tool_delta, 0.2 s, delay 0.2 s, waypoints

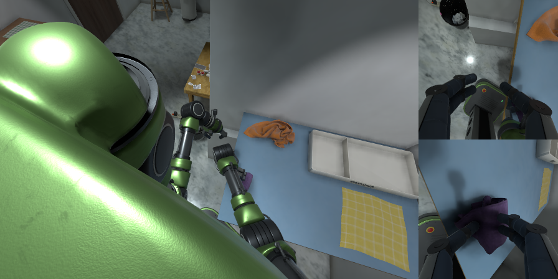R 150 898 268, 63 74 -23, 69 -67 -25, 31, tips 0 -25 145, 12 23 146, -12 24 146. L 29 791 444, 12 98 13, 96 -8 -26, 40, tips 0 29 146, 12 -28 146, -12 -28 146. Base. Head 44 62. Camera 942, 0 88 47, 100 0 0

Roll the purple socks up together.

R500515477521500501515t500490500i500505500m500504500 L500501500500500500499t500500500i500500501m500500501 B500501500
